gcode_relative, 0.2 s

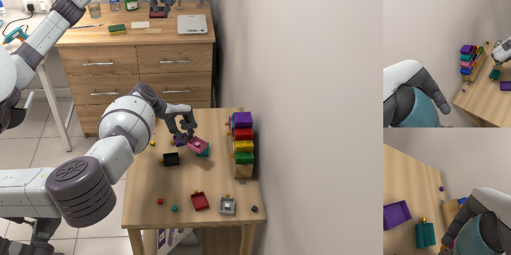R 767 92 908, 33 -29 -90, 73 68 5, 0, tips 21 43 153, 25 71 155, 9 56 79. L 685 472 1209, 0 0 -100, -81 59 0, 11, tips 21 -35 153, 23 -80 154, 9 -54 92. Base. Camera 744 -831 1834, 3 72 -69, 100 -5 -1

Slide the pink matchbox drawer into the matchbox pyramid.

T1 G91 G1 X11.4 Y14.8 Z8.0 A0.2 B-0.2 C14.4 S0.5
T2 G91 G1 X0.0 Y0.0 Z0.0 A0.0 B0.0 C0.0 S11.1
